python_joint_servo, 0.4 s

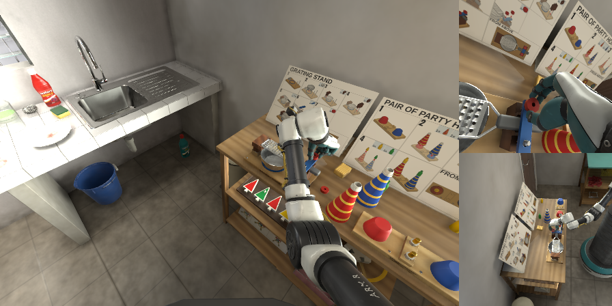R joints 43 0 72 -31 -92 55, 603 -319 138, 1 1 -100, 47 -88 0, 20, tips 15 32 124, 24 68 125, 6 66 125, -10 40 59, -21 40 54. Torso joints 353. Base. Head -1 43. Camera 91 -3 657, 71 -1 -70, -1 -100 0
arm.servo_j([0.748, 0.002, 1.259, -0.550, -1.612, 0.954])
arm.gripper.move(0.020)
arm.move_thumb(0.015, 0.032, 0.124)
arm.move_index(0.024, 0.068, 0.125)
arm.move_middle(0.006, 0.066, 0.125)
arm.move_ring(-0.010, 0.040, 0.059)
arm.move_little(-0.021, 0.040, 0.054)
torso.move(0.353)
base.move(0.000, 0.000, 0.000)
head.move(-0.010, 0.742)

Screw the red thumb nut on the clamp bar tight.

arm.servo_j([1.019, -0.030, 0.724, -0.670, -1.845, 1.729])
arm.gripper.move(0.007)
arm.move_thumb(0.014, 0.031, 0.124)
arm.move_index(0.024, 0.069, 0.125)
arm.move_ring(-0.010, 0.041, 0.059)
